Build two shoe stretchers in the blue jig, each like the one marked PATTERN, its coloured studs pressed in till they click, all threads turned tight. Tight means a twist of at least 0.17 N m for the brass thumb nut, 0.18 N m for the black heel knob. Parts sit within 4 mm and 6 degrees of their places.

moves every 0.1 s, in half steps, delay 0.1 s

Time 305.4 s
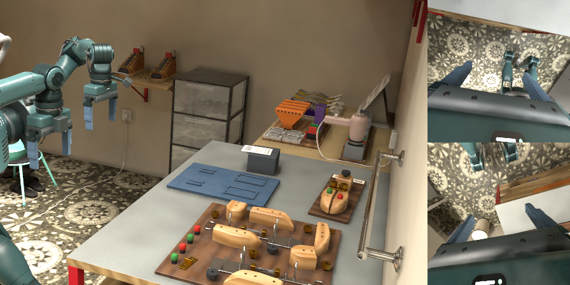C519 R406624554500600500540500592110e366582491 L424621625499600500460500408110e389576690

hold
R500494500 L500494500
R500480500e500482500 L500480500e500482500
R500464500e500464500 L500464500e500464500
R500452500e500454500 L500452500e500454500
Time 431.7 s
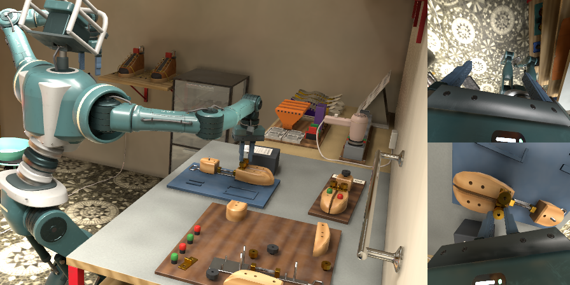C519 R544663683500600501400500491023e508611616 L385607754500600499570500428110e311562747

R500500500500522500500
hold
hold
R500500500500500500510
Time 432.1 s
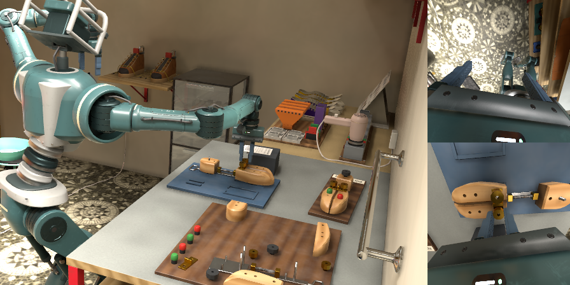C519 R544663683500600501402499519023e508610616 L385607754500600499570500428110e311562747

R500500500500500500507
hold
hold
R500500500500498500500
R500496500500484500500
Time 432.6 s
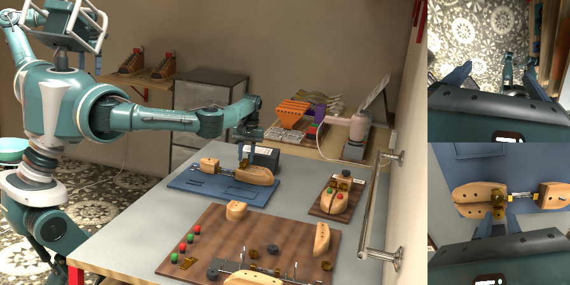C519 R544663683500600501402499519030e508610616 L385607754500600499570500428110e311562747

R500492500500466500500
R500492500500436500500
R500496500500410500500
R500498500500396500500
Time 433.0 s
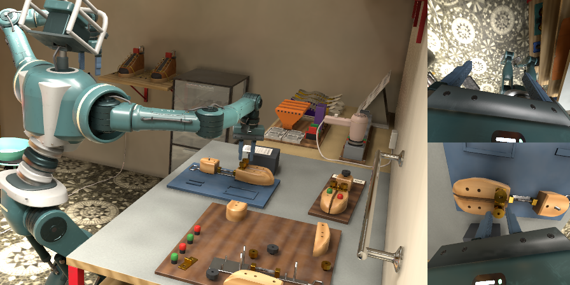C519 R544662683500600501400500493030e508610616 L385607754500600499570500428110e311562747

R500498500500394500500
R500500500499394498500
R500500500499394498500
R500500500500394500500
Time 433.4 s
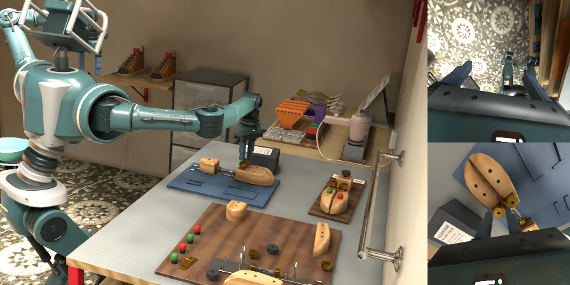C519 R544662683500600501433501425030e508610616 L385607754500600499570500428110e311562747

R500500500500392500500
R500500500500394500500
R500500500500394500500
R500502500500394500500
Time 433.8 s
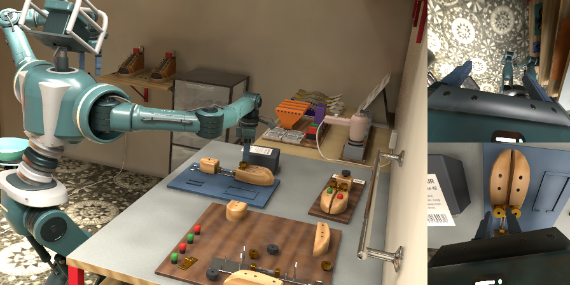C519 R544662682500600501505501400030e508610616 L385607754500600499570500428110e311562747

R500502500500394500500e500494500 Le500500500
R500502500500394500500
R501502502500394500500
R500504500500394500500
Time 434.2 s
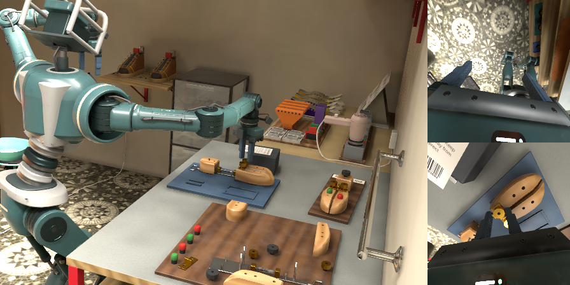C519 R544662683500600501574501433030e508610616 L385607754500600499570500428110e311562747

R500500500500394500500
R500496500500394500500
R500496500500394500500
R500498500500394500500
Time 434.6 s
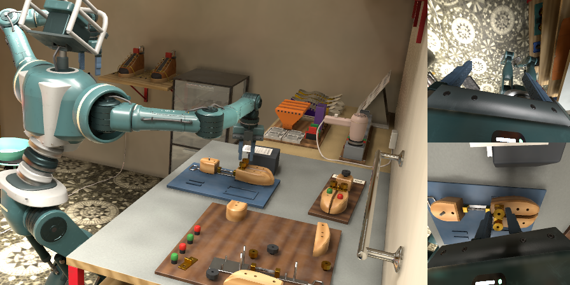C519 R544662683500600501600500504030e508610616 L385607754500600499570500428110e311562747

R500500500498394501500
R500500500498394501500
R500500500500394500500
R507500496502394499500
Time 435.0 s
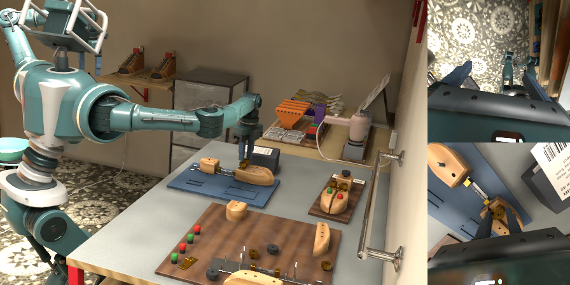C519 R543662683499600501567500574030e508610616 L385607754500600499570500428110e311562747

R503502498500392500500
R500500500500394500500e500494500 Le500500500
R500500500500394500500
R503502501500396500500
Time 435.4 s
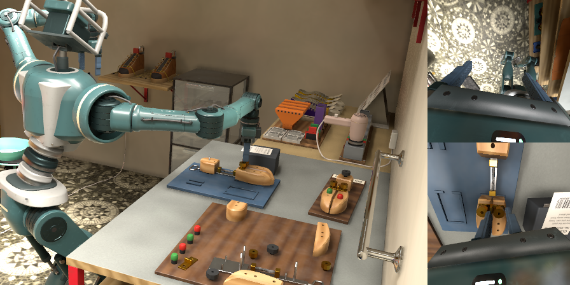C519 R543662683500600501495499600030e508610616 L385607754500600499570500428110e311562747

R500504500500398500500
R498506501500420500500
R500508500500448500500
R500506500500474500500
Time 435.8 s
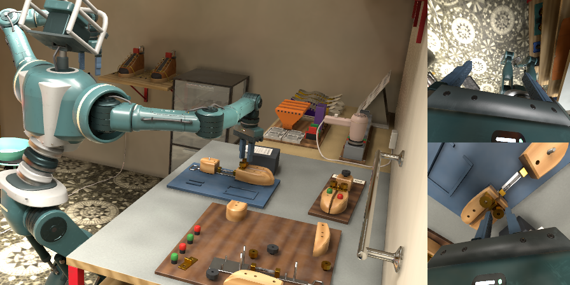C519 R544662683500600501433499574030e508610616 L385607754500600499570500428110e311562747

hold
R500500500
hold
R500500500500502500485
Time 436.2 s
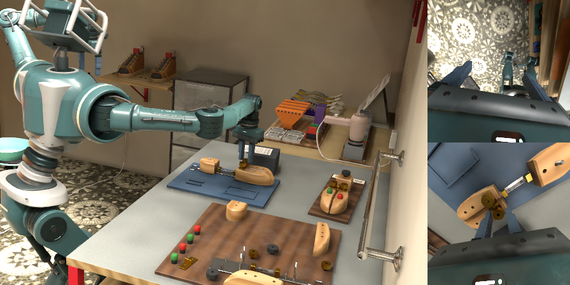C519 R544663683500600501424499565030e508610616 L385607754500600499570500428110e311562747

hold
R500500500
hold
hold
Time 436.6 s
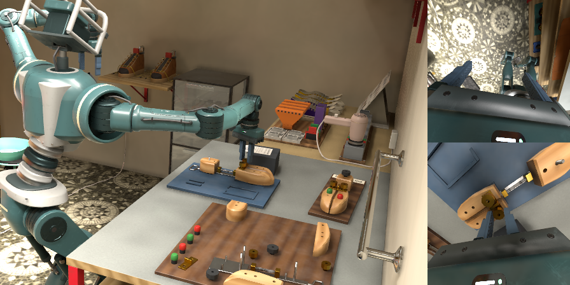C519 R544663683500600501425499566024e508610616 L385607754500600499570500428110e311562747

hold
R500500500500506500500
R500500500500544500500
R500500500500584500500
R500500500500604500500
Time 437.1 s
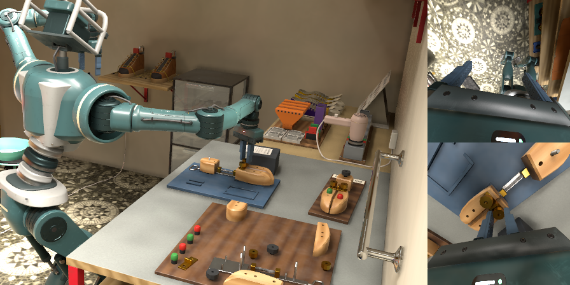C519 R544663683500600501441499581024e508611616 L385607754500600499570500428110e311562747

R500500500500606500500
R500500500500608500500e501496502
R500500500500608500500
R500500500500608500500
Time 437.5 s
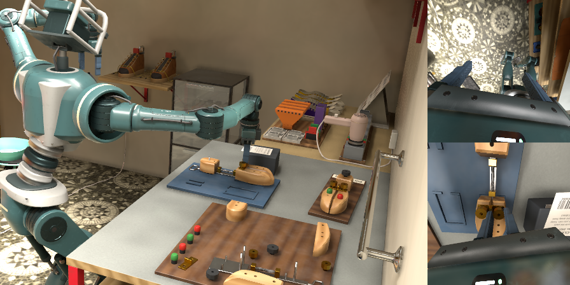C519 R544663683500600501515499599024e508611616 L385607754500600499570500428110e311562747

R500500500500610500500
R500500500500610500500
R500500500500610500500
R500500500500608500500e501496502
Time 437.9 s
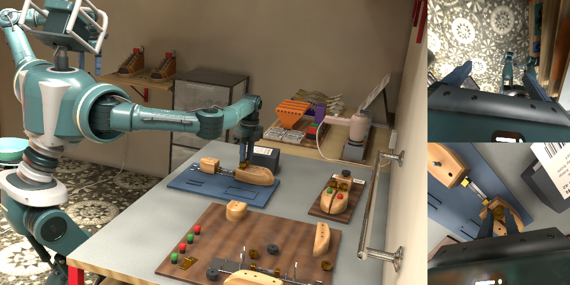C519 R544663683500600501582500557024e508611616 L385607754500600499570500428110e311562747

R500500500500608500500
R500500500500610500500
R500500500500608500500
R500500500500608500500
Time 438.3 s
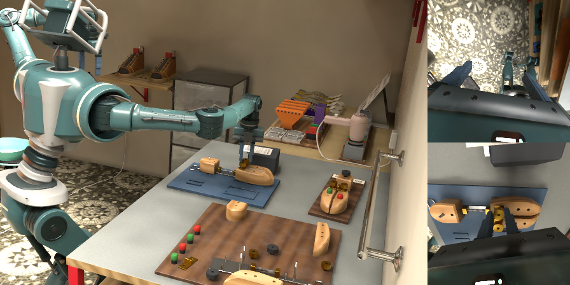C519 R544663683500600501598501482024e508611616 L385607754500600499570500428110e311562747

R500500500500602500500
R500500500500564500500
R500500500500524500500
hold
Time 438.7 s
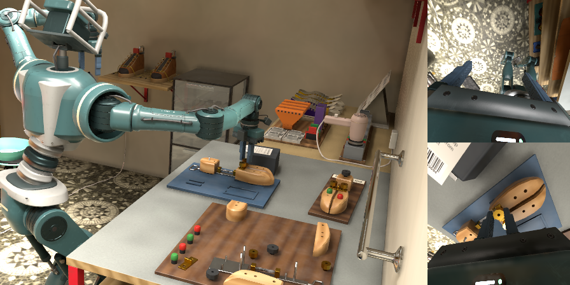C519 R544663683500600501572501431022e508611616 L385607754500600499570500428110e311562747

hold
R500500500500514500490
R500500500500526500500
R500500500500522500500
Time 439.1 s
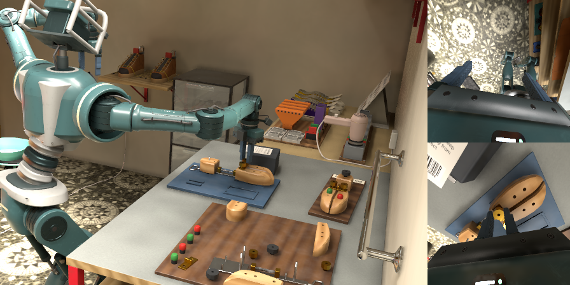C519 R544663683500600501567501426022e508611616 L385607754500600499570500428110e311562747

hold
hold
hold
hold
R500500500500510500500
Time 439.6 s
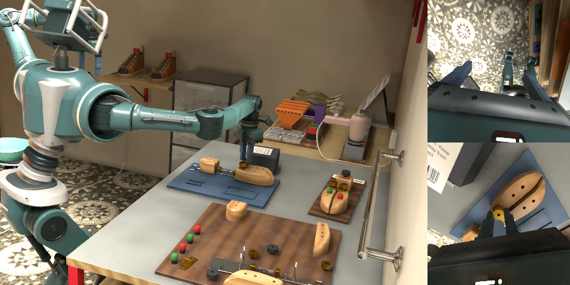C519 R544663683500600501562501422022e508611616 L385607754500600499570500428110e311562747

R500500500500516500500
R500500500500512500500
hold
hold
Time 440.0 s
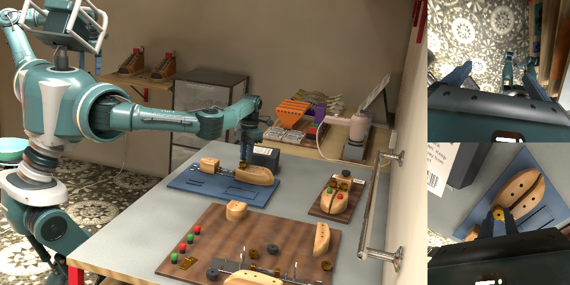C519 R544663683500600501557501418022e508611616 L385607754500600499570500428110e311562747

R500500500500502500519
hold
hold
R500500500500502500500
hold
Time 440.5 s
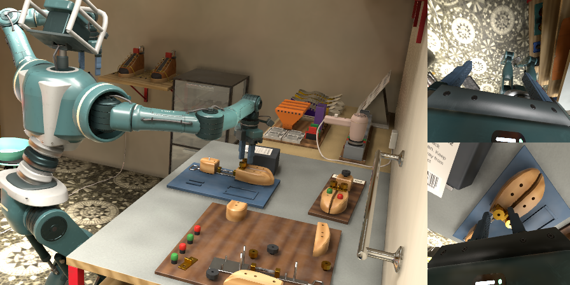C519 R544663683500600501557501418041e508611616 L385607754500600499570500428110e311562747

hold
R501490494e501488494
R501470483500498500500
R504458455500494500500
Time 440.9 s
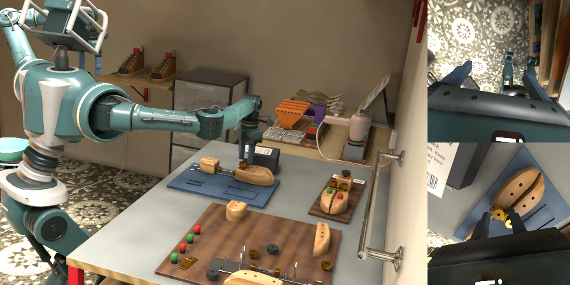C519 R544663682500600501556501417041e508610615 L385607754500600499570500428110e311562747

R507462417500492500500
R512474388500492500500
R512486377498492501500
R512494374498492501500
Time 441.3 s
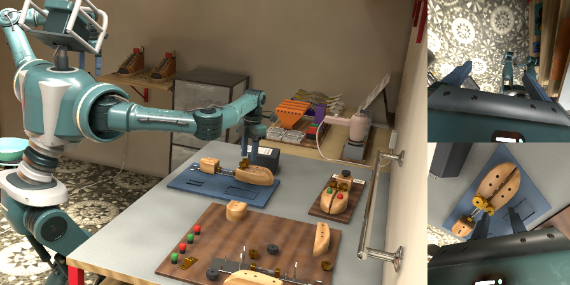C519 R545655666500600501560501420041e506608601 L385607754500600499570500428110e311562747

R512498374498492501500
R513500371500490500500
R511500372500490500500
R511500372498492501500
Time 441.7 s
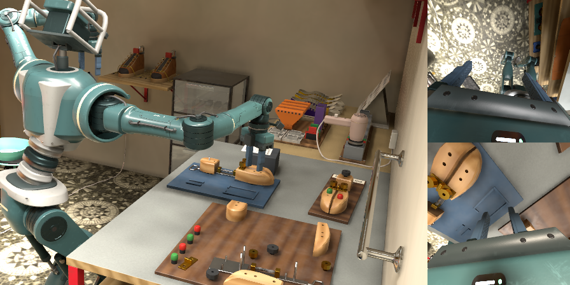C519 R548654639500600501565501424041e499608582 L385607754500600499570500428110e311562747

R512500374498492501500
R514500373498492501500
R513500371500490500500
R513500371500490500500
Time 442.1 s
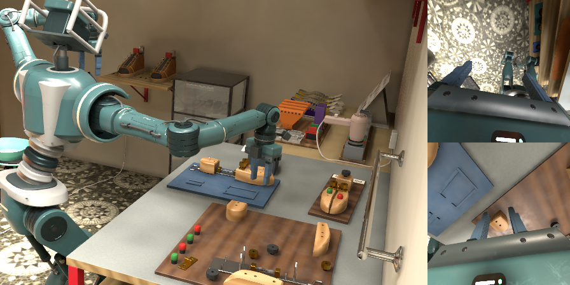C519 R551654612500600500570500429041e490609568 L385607754500600499570500428110e311562747

R511500372498492501500e470506467
R512502374498492501500e474508474
R512502374500490500500e480504480
R512510374500490500500e486500485
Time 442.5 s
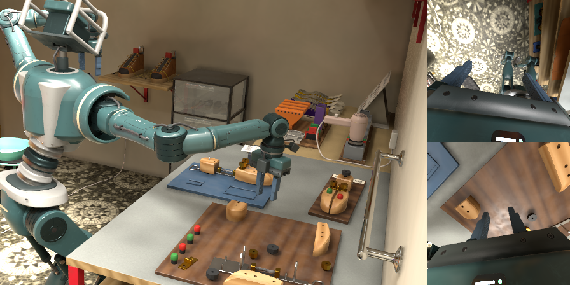C519 R554654585500600500575500433041e483610561 L385608754500600499570500428110e311563747

R511526379498492501500e493500493
R508544398497492499500e498502497
R506558427499492498500e502502503
R504560455500494500500e505502504
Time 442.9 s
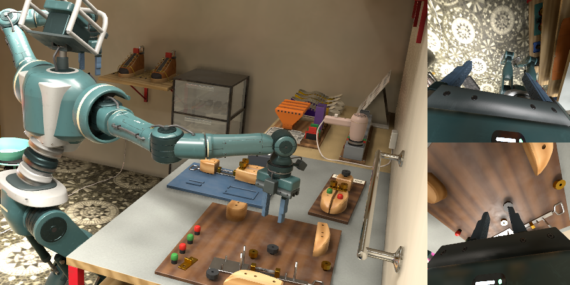C519 R556660559500600500579500438041e481610559 L385607754500600499570500428110e311562747

R503552479500496500500e506502506
R503532493e501502502
R502514499497498499500e500502500
hold
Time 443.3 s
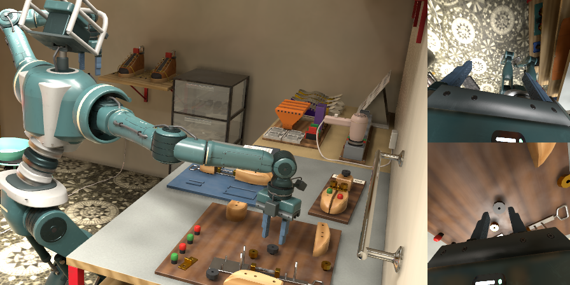C519 R557670553500600500581501441041e482610560 L385607754500600499570500428110e311563747

R499500503500500500500
hold
hold
hold
R502516499500502500500
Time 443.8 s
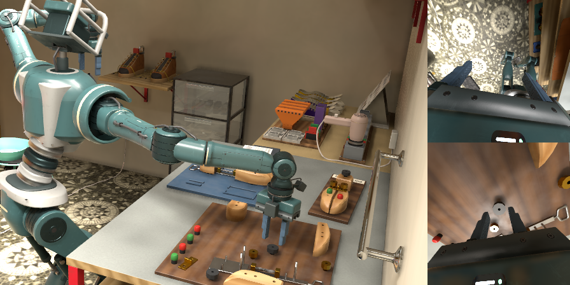C519 R557671553500600500581500441041e482610560 L385607754500600499570500428110e311563747

R502530499500504500500
R502534499
R500528500
R499516498
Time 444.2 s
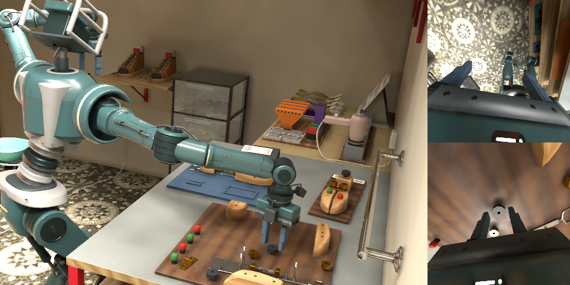C519 R557676553500600500580500440041e483611561 L385607754500600499570500428110e311563747

hold
hold
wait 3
R501498502
hold
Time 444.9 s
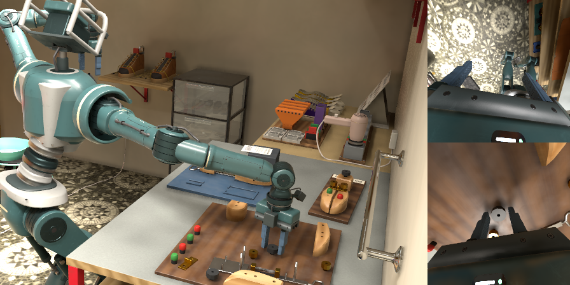C519 R557678553500600500580500440041e483611561 L385607754500600499570500428110e311563747

hold
hold
R500500500500500500484
hold
hold
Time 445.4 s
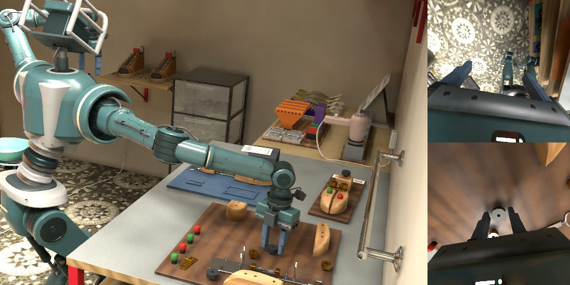C519 R557678553500600500580500440035e483611561 L385607754500600499570500428110e311563747

hold
hold
hold
R498486501500496500500
R499462503500488500500
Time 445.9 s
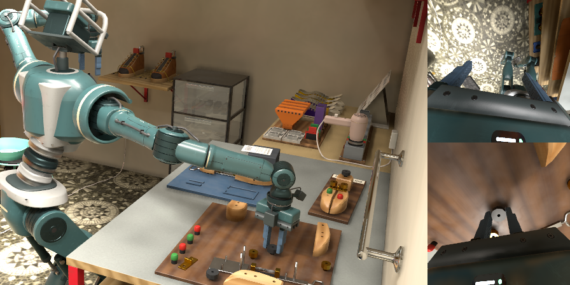C519 R557677553500600500580500440031e483611561 L385607754500600499570500428110e311563747

R495438515500468500500
R486418542501444502500
R477420572501428502500
R468442599501422502500e479504482 Le500498500
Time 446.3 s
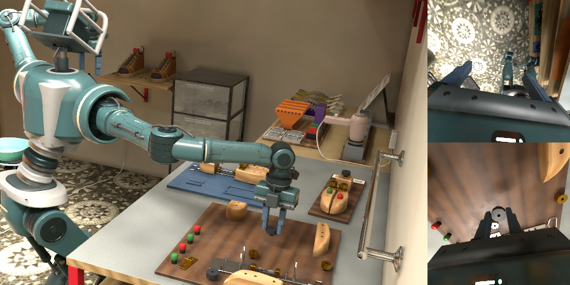C519 R555663559500600500594500466031e480610558 L385607754500600499570500428110e311563747

R461468615501420502500e485506488
R460488623501418502500e494502494
R459498626501418502500e504500502
R459502626501420502500e514500510
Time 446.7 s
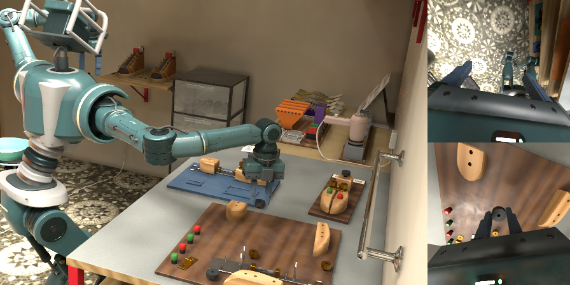C519 R547656583501600499597500525031e477610556 L385607754500600499570500428110e311562747

R458502628501418502500e521500518
R457502627502418503500
R458502628502418503500
R461502625503420501500
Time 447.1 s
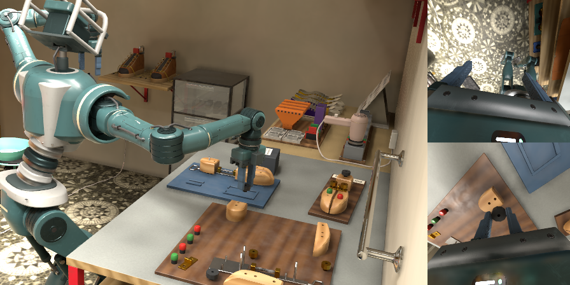C519 R538656610500600500565500576031e481610559 L385607754500600499570500428110e311562747

R459502626503418501500
R458500624501420502500
R458500624500420500500e550494568
R459500626500420500500e550490575 Le499498503
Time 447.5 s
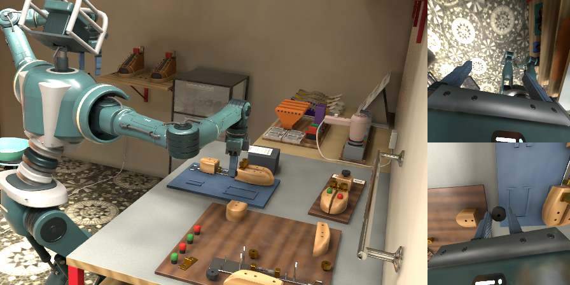C519 R529657637500600500510500599031e491610569 L385607754500600499570500428110e311562747

R459500626503420501500e549492585
R460500623501420502500e546496594
R458500624501418502500e541496602
R460500623502420499500e533494604
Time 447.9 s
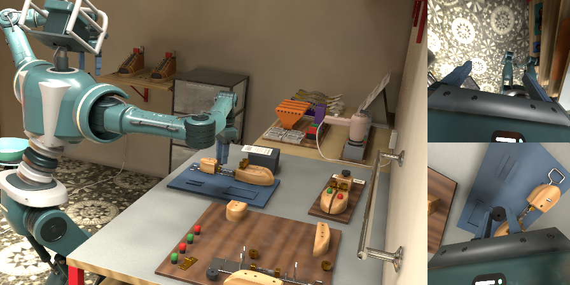C519 R520657663499600500452500588031e501608587 L385607754500600499570500428110e311562747

R461500615502426499500
R466500600502436499500
R475506575500450500500
R485516543500470500500
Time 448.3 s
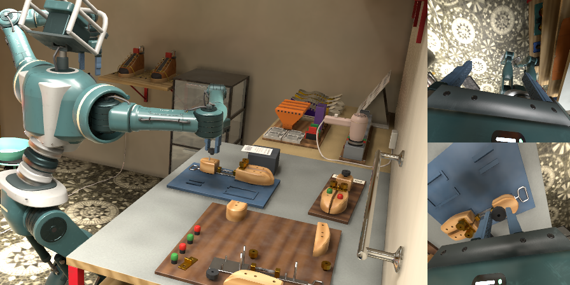C519 R512657686500600500415500552031e507607609 L385607754500600499570500428110e311562747

R495516518
R498508504503498501500
R500502500
R500500500500500500500
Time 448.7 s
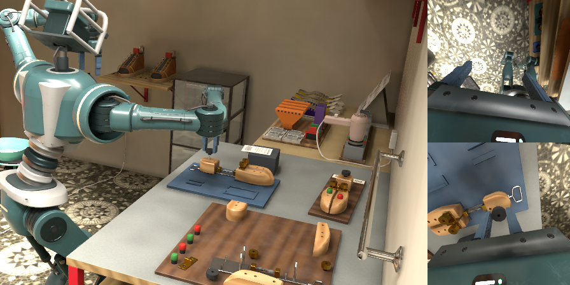C519 R510659690500600501410499544031e508608614 L385607754500600499570500428110e311562747

hold
R500500500
R501504497
R500510496502500499500
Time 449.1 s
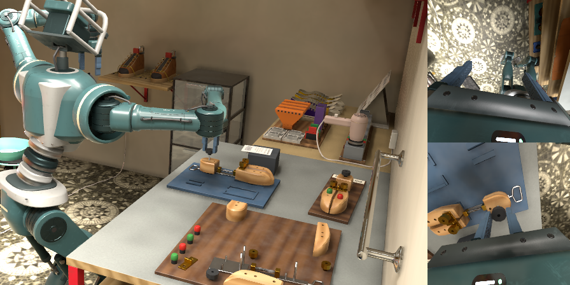C519 R510659690500600501410499544031e508608614 L385607754500600499570500428110e311563747

R500516496
R499522498
R500520500
R500512500
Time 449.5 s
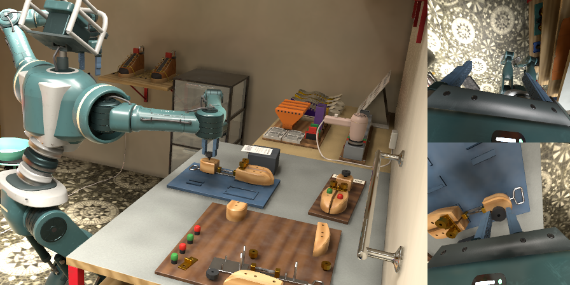C519 R510663689500600502410500544031e508610613 L385607754500600499570500428110e311563747

hold
hold
R500502500500544500500
R500502500502588499500
